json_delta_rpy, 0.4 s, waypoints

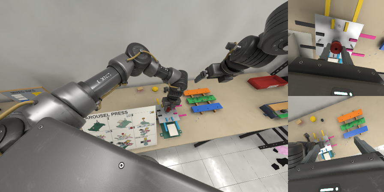R 570 -154 404, 44 10 -89, 37 -93 8, 110. L 520 -17 119, 0 0 -100, 44 -90 0, 34. Base. Head 20 52. Camera 120 26 728, 58 21 -78, 34 -94 0

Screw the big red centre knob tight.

{"right": {"position": {"x": 0.5, "y": -0.1, "z": -0.3}}, "left": {"position": {"x": 0.1, "y": 0.0, "z": -1.2}, "rotation": {"roll": 0.0, "pitch": 0.0, "yaw": -50.3}, "grip": 0.23}, "head": {"pan": -0.1, "tilt": 0.0}}
